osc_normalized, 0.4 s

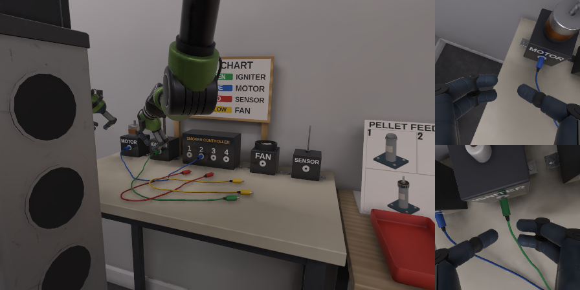R 547 218 68, 32 15 -94, -12 -97 -20, 24, tips 0 -21 129, 12 20 131, -12 20 130. L 501 420 132, 47 23 -85, 30 -95 -9, 25, tips 0 22 130, 12 -21 130, -12 -21 130. Base. Camera -303 -366 312, 91 34 -22, 35 -93 2

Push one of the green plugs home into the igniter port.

[0.084, 0.013, -0.076, 0.010, 0.240, 0.035, 0.62, 0.000, 0.000, 0.000, 0.000, 0.000, 0.000, 0.000, 0.000, 0.000, 0.000, 0.000, 0.000, 0.000, 0.000, 0.000, 0.60, 0.000, 0.000, 0.000, 0.000, 0.000, 0.000, 0.000, 0.000, 0.000, 0.000, 0.000, 0.000]
